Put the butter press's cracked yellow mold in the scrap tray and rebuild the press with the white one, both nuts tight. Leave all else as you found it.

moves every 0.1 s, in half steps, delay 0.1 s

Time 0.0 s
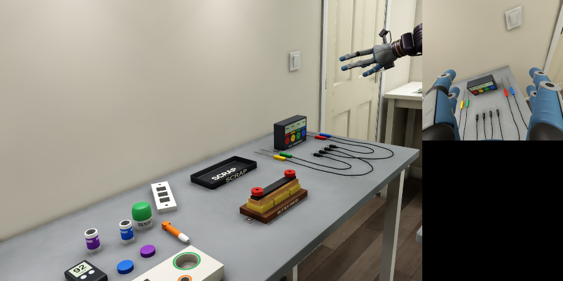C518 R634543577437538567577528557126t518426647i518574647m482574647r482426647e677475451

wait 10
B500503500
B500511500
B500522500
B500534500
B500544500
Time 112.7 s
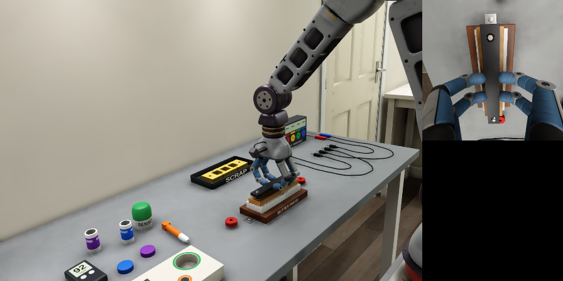C518 R537608468500600500432500574019t518482629i518517629m482517629r482483630e588481421

hold
hold
R500502500
R500506500t501506497i500489495m500488494r500512494
Rt500502499i500496498m500496498r500504498
Rt500499500i500500501m500500501r500500501
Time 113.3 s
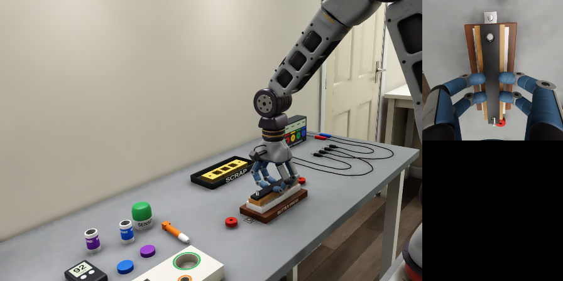C518 R537610468500600500432500574019t518482629i518517629m482517629r482482629e587482422

Ri500501500m500501500
Rt500499500i500501500m500501500r500499500
Rt500499500i500501500m500501500r500499500
Rt500497500i500503500m500503500r500497500
Rt500494500i500506500m500506500r500494500
Rt500494501i500507501m500507501r500493501
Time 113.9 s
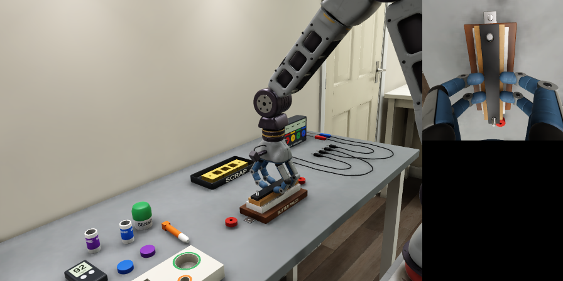C518 R537610468500600500432500574025t518479629i518519629m482520629r482480629e587482422

Rt500495501i500507501m500506501r500493501
Ri500506502m500505502
Rt501497501i500503501m500503501r500496501
Rt501498502i500499500m500499500r500497502
hold
Rt500501501i500499500m500499500r500498501
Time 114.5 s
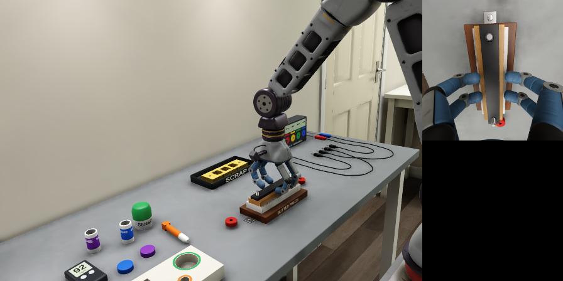C518 R537610468500600500432500574037t519473630i518527631m482526631r482474630e587482422

Rt500504499i500496498m500496498r500504499
Rt500507498i500491496m500491496r500510496
R500500500t500508498i500489496m500489496r500512496
R500482500t500503499i500494498m500493498r500508497
R503464503500498500500t500497501i500499500m500499500r500503499
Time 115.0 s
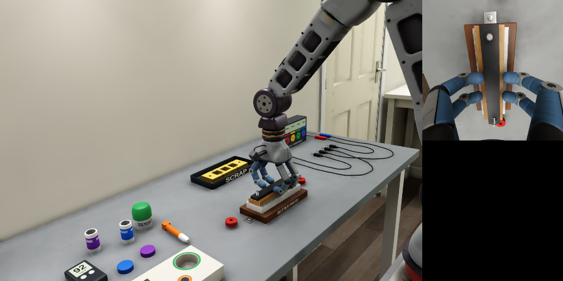C518 R537609468500600500432500574027t519481628i518523630m482523630r482474630e587482422

R521454523500486500500t500493502i500505501m500503501r500499500
R540458546500472500500t500493502
R557474567500454500500
R568490578500442500500
R572502584500436500500m500501500
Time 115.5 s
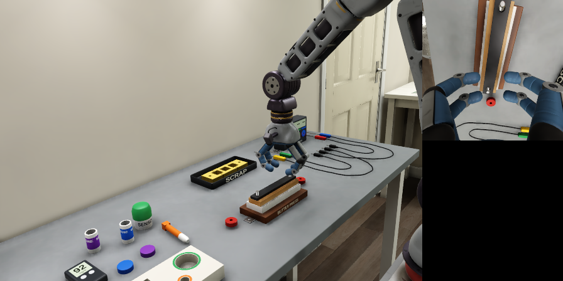C518 R546600479499600500416500555037t519473630i518526630m482526631r482474630e594480421

R571504581501436498500
R565518575501438498500
R555534562501444498500
R534542539500462500500
R513540516502482501500
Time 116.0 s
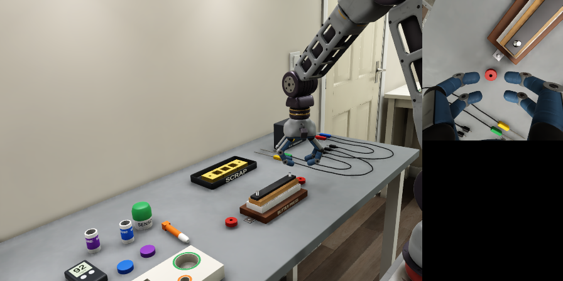C518 R563605498500600499400500504038t519473630i518526630m482527631r482474630e596483432

R501524503503494499500
hold
hold
R500518500500500500500t500503500i500499501m500498500r500502500
R500536500t500506500i500496501m500495500r500505500
